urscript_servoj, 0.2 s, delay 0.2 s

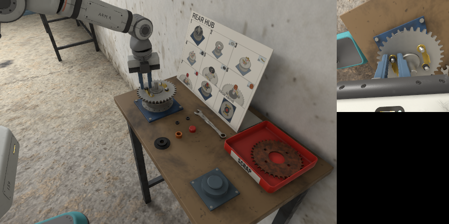R joints -14 42 79 0 60 -67, 671 154 96, -1 0 -100, 99 -16 -1, 19. Torso joints 483. Base. Camera 498 -594 605, 25 72 -65, 93 -36 -4
servoj([-0.2463, 0.7272, 1.3794, 0.0027, 1.0429, -1.1669])
rq_move(212)
set_torso([0.483])
set_base([0.000, 0.000, 0.0000])

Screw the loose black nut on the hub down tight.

servoj([-0.2481, 0.7213, 1.3923, 0.0019, 1.0304, -1.5650])
rq_move(233)
